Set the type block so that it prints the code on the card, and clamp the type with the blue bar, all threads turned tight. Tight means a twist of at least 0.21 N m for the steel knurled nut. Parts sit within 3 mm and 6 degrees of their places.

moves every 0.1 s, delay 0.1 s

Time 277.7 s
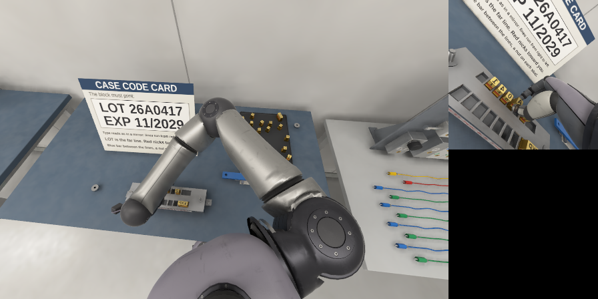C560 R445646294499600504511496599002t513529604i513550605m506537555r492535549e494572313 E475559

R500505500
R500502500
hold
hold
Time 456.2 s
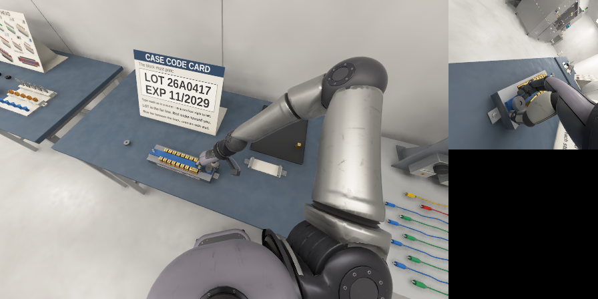C559 R483646316501600500402500479033t512516604i520562605m505562605r492533556e550547309 E490559

R499499500499445500500
R499499499499457500500t501503500i500495500m500496500
R500499499499472500500t501504500i500494500
R500499499500484500500m500495500
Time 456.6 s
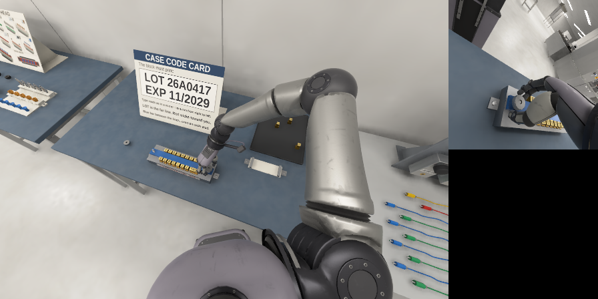C559 R483646317500600500435500424030t512517604i520560606m505560605r492533556e544553312 E490559

R500500499500495499500t500504500i499495500m500495500
R500500499500504499500i499499500m500501500
R500500499500516500500t500503501m500501500e506492497
R500500500500527500500t500501500i500497499m500498499
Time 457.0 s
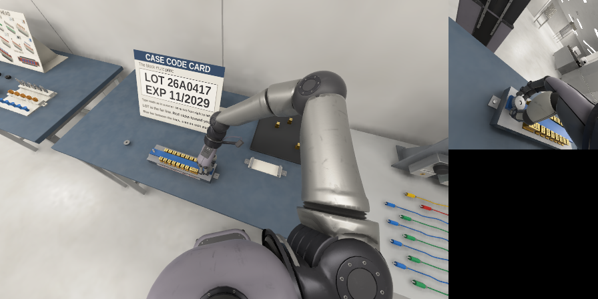C559 R483646317501600500439500421024t513521604i520557606m505558605r492533556e544553312 E490559

R499499499500542500500t501505499i500494499m500494499r500500498
R499499500500554500500t501507498i499493498
R500499500500562500500r500500497
R500499500500565500500t501509498
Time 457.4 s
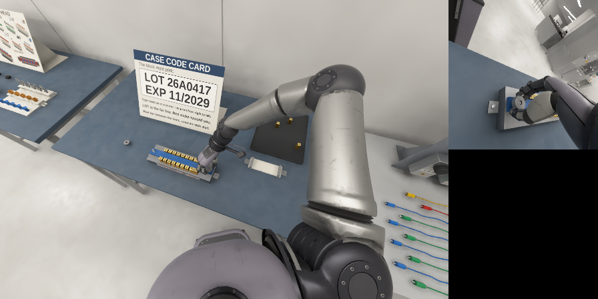C559 R483646316500600499404500472022t513522604i520555605m505557605r492533554e550547309 E490559

R500499500500565500500t501510498i499494499m500495498r500500498
R500499500501565500500m500494498r500500498
R500499501501565499500t501510497r500500498e485496501
R501499501501565499500i499494498r500500498
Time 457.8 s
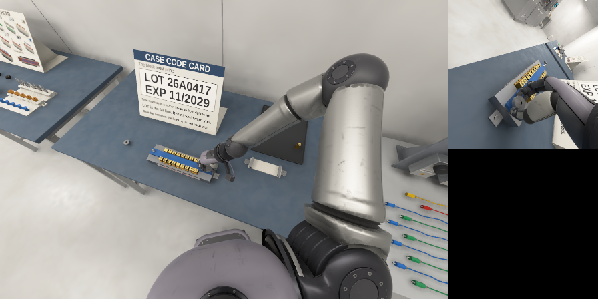C559 R482646316499600499409500541021t512522604i520555606m505556605r492534551e548543308 E490559

R501500501500565499500m500495498r500500498
R501500500501565499500
R501499500501565499500r500501498
R501499500501565499500e465521508
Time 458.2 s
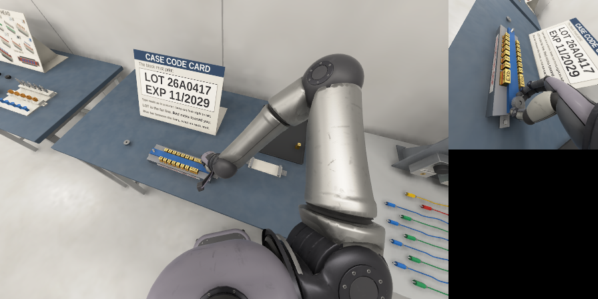C559 R483646317499600499466501594021t513522604i520555605m505556605r492534549e537546311 E490559

R501499500500565499500
R501499499500565499500
R501499499500565499500t501512497i499495499m500496499r500501499
R501499499500565499500
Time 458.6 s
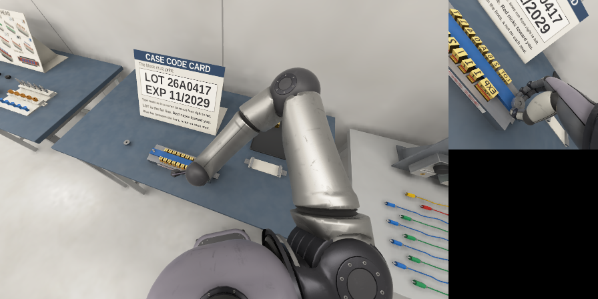C559 R483646317499600500553501585021t513521604i520554605m505556605r492535548e527555312 E490559

R501499499500565500500
R501499499500565500500
R501499499500564500500
R501499498500564499500
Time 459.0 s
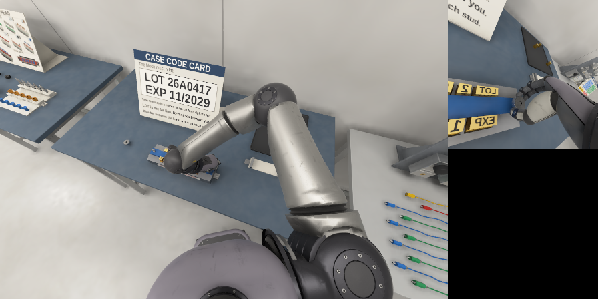C559 R483646317499600500595501530021t512521604i520554605m505556605r492535547e523563313 E490559

R501499498500565499500
R500499499500565500500e513519503
R500499499500565500500
R500499499500564500500
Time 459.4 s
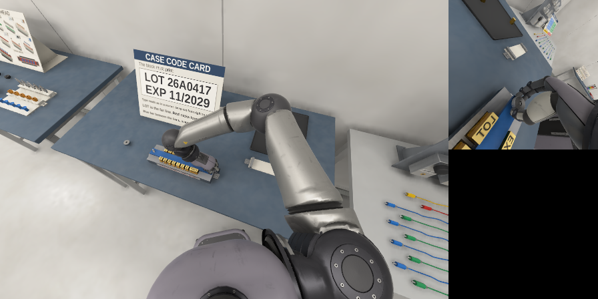C559 R483646316500600501588500453021t512521604i520554605m505556605r492535547e526570314 E490559

R500499499500565500500t503511497r499501500
R500499499500565500500
R500499499500565500500
R500499499500565500500
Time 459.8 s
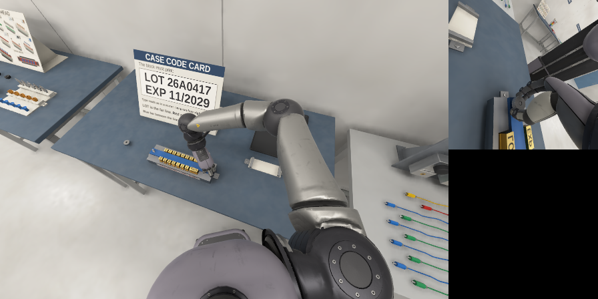C559 R483646316501600500518500402021t512522604i520555605m505556605r491536547e538572314 E490559

R500499500500565500500
R500499500500561500500
R500499500500542500500
R500499500500521500500
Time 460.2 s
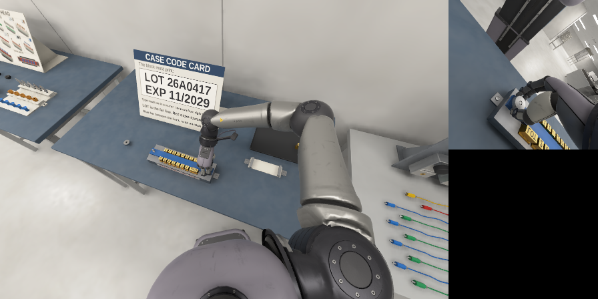C559 R483646317501600500453500412021t512522604i520555606m505557606r491536547e553571312 E490559

Rt503510498m499494498
R500499499501501500500
R500499499
hold
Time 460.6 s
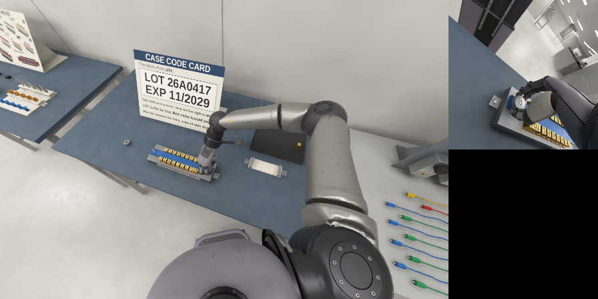C559 R483646316501600499443500418021t513523604i520555606m504557606r491536547e555571312 E490559

Rt502507498i499495498m500495498
R499499500500497500500t501502500i500498500m500498500
R499499500500493500500t500499500i500501500m500501500
R499499500500483500500t500498500i500502500m500502500
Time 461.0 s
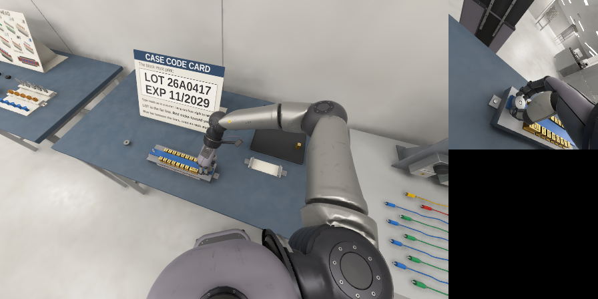C559 R483646317501600499446500416023t513522604i521557606m504557606r491536547e554571312 E490559

R499499499501472500500t500497500i500503500m500503500
R499500499501457500500t500496500i500504500m500504500
R499500499500445500500t500497500m500504500
R499499499500437500500i500504500r500499502
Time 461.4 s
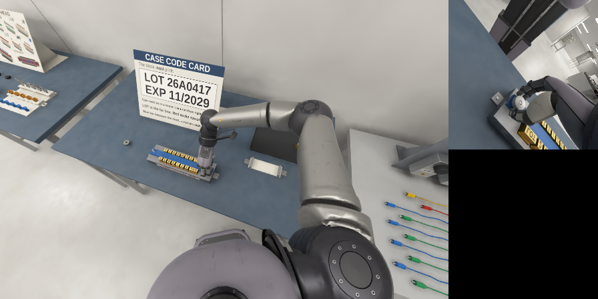C559 R483646317500600501490501401030t513518604i521561606m504562606r491536547e543572314 E490559

R499499499500434500500t500499500i500502499m501501499r501498505
R499499499500433499500t500499500r501498506
R500499499500433499500r500499505
R500499499501433499500r500499504
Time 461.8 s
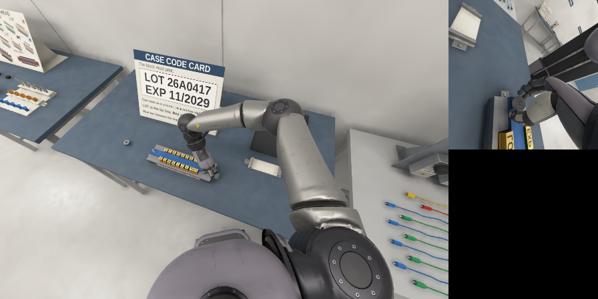C559 R483646317500600500565500424033t513517604i520562605m505563605r492534553e529571314 E490559

R500499499501434500500
R500499499500434500500e486486497
R499499499500434500500
R499499499500433499500
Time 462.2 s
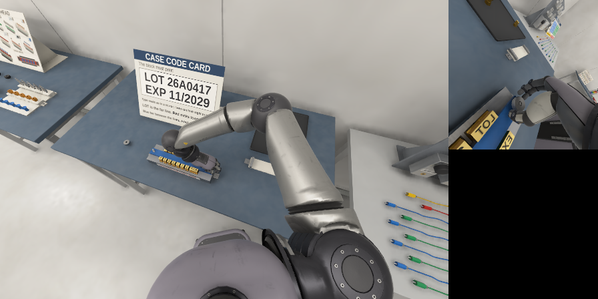C559 R483645317499600500600501496033t513517604i521563605m505563605r492533555e523565313 E490559

R499499499501433500500
R500499499500434500500
R500499499500434500500
R500499499500434500500
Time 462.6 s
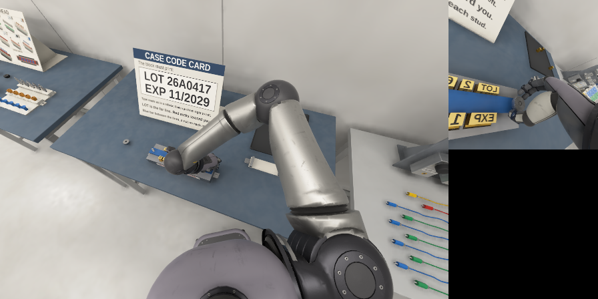C559 R483645317499600500571501571033t513517604i521563605m505563605r492533555e525556312 E490559

R500499499500434500500e526477499
R500499499500434500500
R500499499500434500500
R500500499500433500500
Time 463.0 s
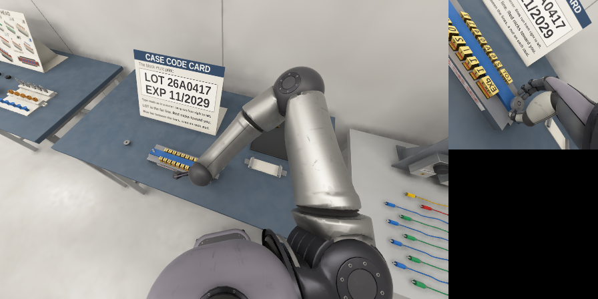C559 R483647317499600499496501600033t513517604i521563605m505563605r492533555e535550312 E490559

R499499499501433500500
R499499499500433500500
R500499499500434500500
R500499500500434500500
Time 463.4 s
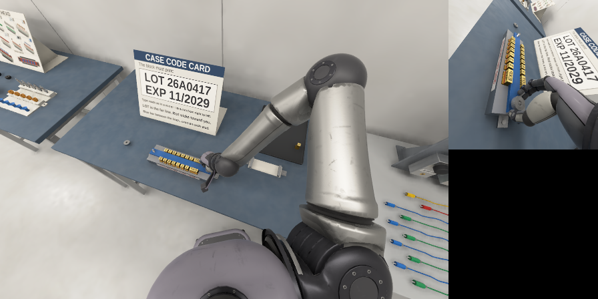C559 R482646316500600499424501565033t513517604i520563605m505563605r492533555e546543308 E490559

R500500501500434501500
R500500501500434500500
R501500501500434500500e503517506
R501500501500434500500
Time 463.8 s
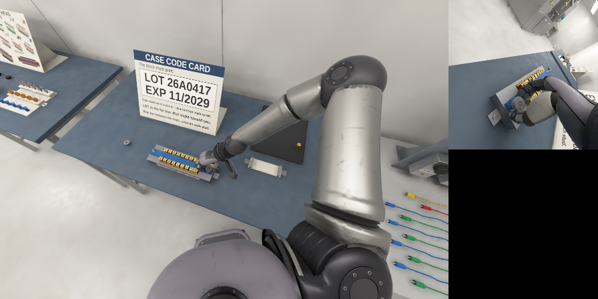C559 R482647316500600500401500489033t513517604i520563605m505563605r492533555e550546308 E490559

R500499501499435500500
R500499500499445500500
R499499500499457499500t500503500i499497500m500497500
R499499499500472499500t500504500i499491500m500496500
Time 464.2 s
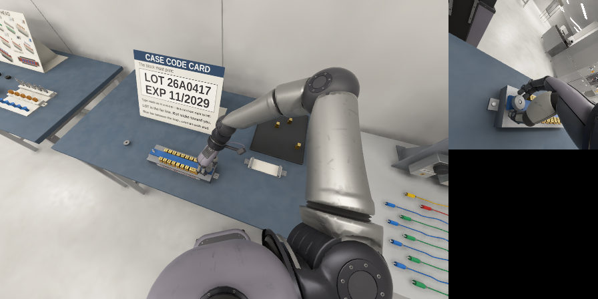C559 R483646317501600500435500424031t513518604i520561605m505561605r492533555e545552312 E490559

R499499499500484500500i500496500m500496500
R500499498500495500500t500503500m500496500
R500499499500504500500t500503500i500503500m500496500
R500499499500516500500t500503500m500498500
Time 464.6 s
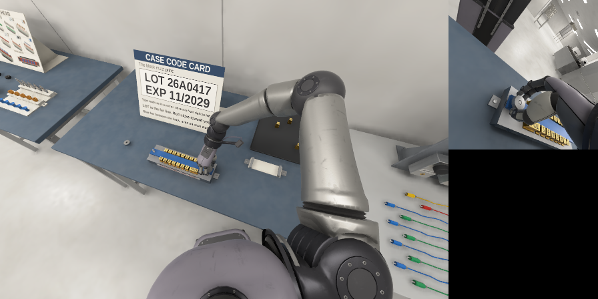C559 R483646317501600500441500419025t513521604i520559605m505558605r492533555e543553312 E490559

R499500499500527500500t500501500m500501500
R499500499500542500500t500502500i500497500m500498499
R500500499500554500500t501507498i499495499m500496498r500500498
R500499499500562500500t501511497i499493499m500494498
